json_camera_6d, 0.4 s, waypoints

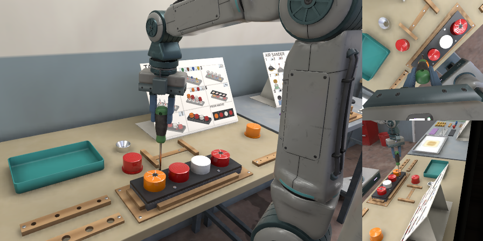R -50 -8 719, -6 91 41, 98 12 -13, 31. Base. Camera 1351, 6 -92 -40
{"arm": {"position": [-0.050, -0.008, 0.719], "rotation": [0.165, -0.392, 0.905, 0.984, 0.124, -0.125], "gripper": 0.031}, "base": [0.000, 0.000, 0.000]}

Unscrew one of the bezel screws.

{"arm": {"position": [-0.050, -0.006, 0.719], "rotation": [-0.010, -0.397, 0.918, 0.998, 0.052, 0.033], "gripper": 0.000}, "base": [0.000, 0.000, 0.000]}
